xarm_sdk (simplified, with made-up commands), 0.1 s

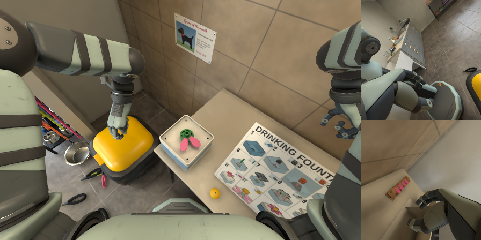R 347 -444 308, 0 0 -100, -74 -68 0, 34, tips 13 16 104, 20 63 105, 5 62 105, -8 34 55. L 388 200 230, 1 0 -100, 96 -28 1, 34, tips 12 -16 105, 20 -63 105, 6 -63 105, -9 -34 55. Base. Head 0 57. Camera 124 0 701, 54 0 -84, 0 -100 0
right.set_servo_cartesian([347.1, -444.4, 308.2, -179.7, -0.1, -47.4])
right.set_gripper_position(357)
right.move_thumb(12.9, 16.0, 104.4)
right.move_index(20.3, 62.7, 104.9)
right.move_middle(5.1, 62.3, 104.9)
right.move_ring(-8.2, 33.8, 55.0)
left.set_servo_cartesian([387.6, 199.5, 230.4, 179.7, -0.1, 74.0])
left.set_gripper_position(359)
left.move_thumb(12.5, -15.9, 104.6)
left.move_index(20.0, -62.6, 105.4)
left.move_middle(5.6, -62.5, 104.9)
left.move_ring(-8.7, -33.7, 55.2)
base.move(0.0, 0.0, 0.0)
head.move(0.0, 57.2)

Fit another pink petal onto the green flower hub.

right.set_servo_cartesian([339.5, -456.0, 296.6, -179.7, -0.1, -47.4])
right.set_gripper_position(356)
right.move_thumb(13.0, 15.9, 104.4)
right.move_middle(5.1, 61.6, 104.9)
right.move_ring(-8.2, 33.8, 55.1)
left.set_servo_cartesian([387.9, 199.2, 230.3, 179.7, -0.2, 74.0])
left.move_thumb(12.4, -16.0, 104.6)
left.move_index(20.0, -62.7, 105.4)
left.move_middle(5.6, -61.9, 104.9)
left.move_ring(-8.7, -33.7, 55.3)
base.move(-0.1, 0.1, 0.0)
head.move(-0.2, 57.1)
